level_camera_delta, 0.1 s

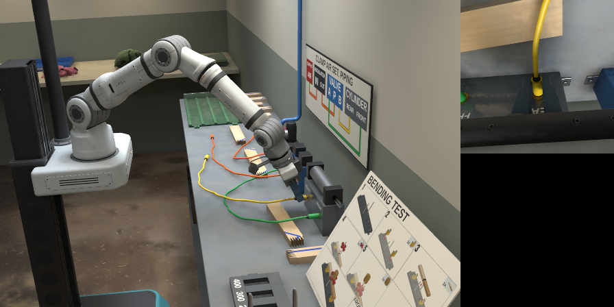R 176 702 1437, 39 92 5, -14 0 99, 13. Base. Camera 755, -2 36 93, 100 4 0

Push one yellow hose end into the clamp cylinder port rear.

R517499501500501495487 B500500500
